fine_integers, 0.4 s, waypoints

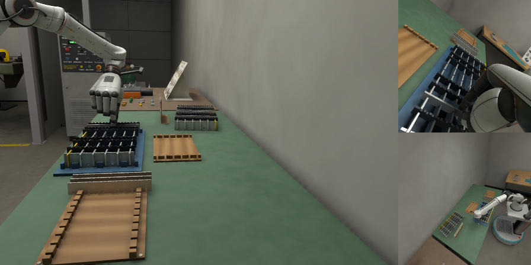R 551 295 70, -4 -7 -100, -28 -96 8, 0, tips 21 57 175, 23 76 178, 9 64 89, -15 61 80, -31 59 72. Base. Camera 482 -863 344, 33 91 -26, 94 -34 2
55084,29496,7029,30302,-4412,-482,0,2117,5656,17541,2329,7600,17752,931,6443,8919,-1472,6078,7975,-3108,5929,7246,0,0,0

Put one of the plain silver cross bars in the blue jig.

55114,29479,6879,30329,-4427,-506,22,2267,6110,17439,2379,7200,17651,927,6434,8891,-1508,6127,7946,-3025,5884,7292,1,-9,-1
